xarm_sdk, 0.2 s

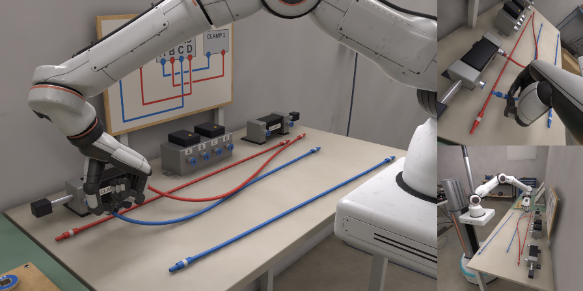R 570 396 39, 3 17 -99, -4 -98 -17, 0, tips 22 56 155, 26 77 157, 9 62 96, -14 58 86, -30 57 78. Base. Camera -125 802 473, 65 -68 -34, -72 -69 -1
arm.set_servo_cartesian([570.5, 395.8, 39.2, -170.2, -1.1, -2.7])
arm.set_gripper_position(0)
arm.move_thumb(21.5, 55.8, 155.1)
arm.move_index(26.0, 77.2, 157.4)
arm.move_middle(9.3, 62.0, 96.4)
arm.move_ring(-13.9, 58.5, 85.8)
arm.move_little(-30.3, 57.0, 77.8)
base.move(0.0, 0.0, 0.0)

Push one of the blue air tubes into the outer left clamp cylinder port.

arm.set_servo_cartesian([579.2, 395.9, 37.0, -170.0, -1.2, -2.8])
arm.set_gripper_position(1)
arm.move_thumb(25.5, 68.8, 149.1)
arm.move_index(28.0, 65.3, 150.4)
arm.move_middle(9.3, 63.0, 93.4)
arm.move_ring(-13.9, 59.5, 82.8)
arm.move_little(-30.3, 58.0, 75.8)
